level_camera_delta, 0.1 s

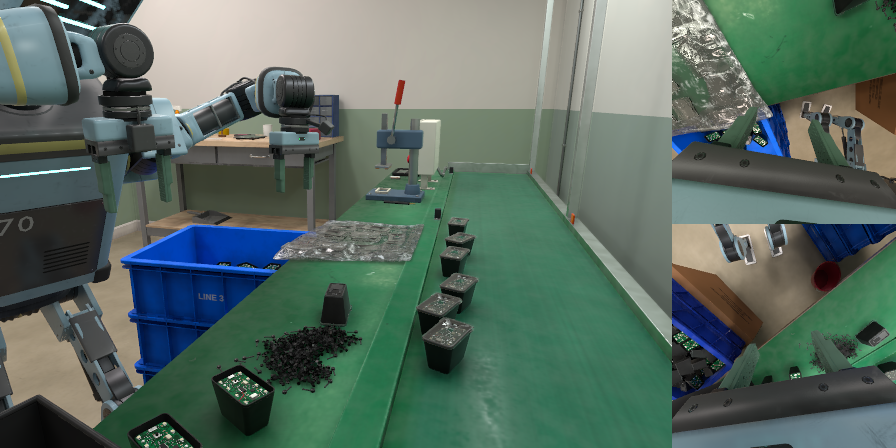R -299 138 670, -1 100 6, 68 -4 73, 74. L -96 182 1025, -3 100 -5, -69 -5 -72, 72. Camera 390, 0 26 97, 100 0 0

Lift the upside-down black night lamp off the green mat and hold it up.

R511502498514507504500 L501518498490509505500
